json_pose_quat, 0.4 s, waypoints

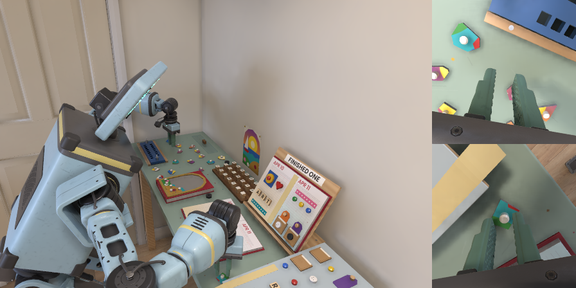R 375 -445 35, 0 0 -100, -85 52 0, 21. L 490 386 83, 0 0 -100, -16 99 0, 21. Base. Camera 63 -1037 769, 39 82 -42, 90 -43 1
{"right": {"position": [0.375, -0.445, 0.035], "rotation": [0.002, 0.489, -0.872, -0.001], "gripper": 0.021}, "left": {"position": [0.490, 0.386, 0.083], "rotation": [0.001, -0.082, 0.997, -0.001], "gripper": 0.021}, "base": [0.000, 0.000, 0.000]}

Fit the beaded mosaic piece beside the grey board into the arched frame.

{"right": {"position": [0.374, -0.445, 0.020]}, "left": {"position": [0.489, 0.386, 0.083]}}
